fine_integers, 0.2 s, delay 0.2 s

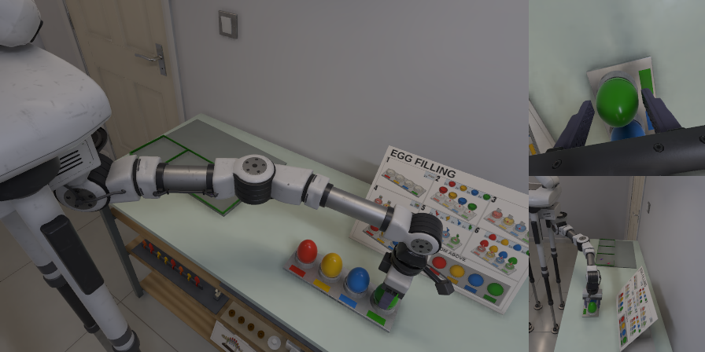R 549 -635 63, 0 0 -100, -100 -1 0, 64. Base. Camera 33 -589 761, 64 41 -65, 58 -82 5
54921,-63530,6285,22318,-22081,-75,6420,0,0,0

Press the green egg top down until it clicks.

54954,-63427,7479,22319,-22080,-37,6459,3,-4,-2
